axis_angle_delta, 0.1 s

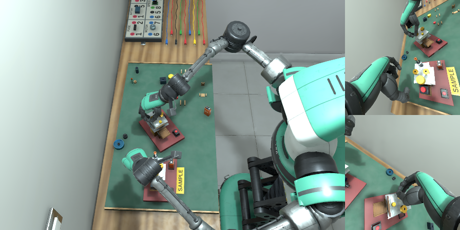R 590 -156 149, 1 1 -100, 100 -5 1, 1, tips 24 44 121, 23 61 125, 6 61 125, -10 40 63, -21 40 57. L 606 77 183, 0 0 -100, -50 87 0, 38, tips 15 -10 114, 15 -83 115, 6 -43 74, -10 -41 66, -22 -39 60. Base. Camera 488 522 1157, 2 -57 -82, -100 -2 0

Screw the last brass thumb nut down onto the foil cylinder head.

right position: -0.1 -0.3 0.2; rotation: -0.74 0.66 -0.14 0.6; gripper: 1.9; thumb: -1.2 -1.7 0.4; index: 0.0 0.1 0.0; middle: 0.0 0.2 0.1; ring: 0.0 0.1 0.3; little: 0.0 -0.1 0.2
left position: 0.0 -0.1 0.0; gripper: 3.8; thumb: 0.0 0.0 0.0; index: 0.0 0.0 0.0; middle: 0.0 0.0 -0.1; ring: 0.0 0.0 0.0; little: 0.0 0.0 0.0
base: 0.0 0.0 0.0
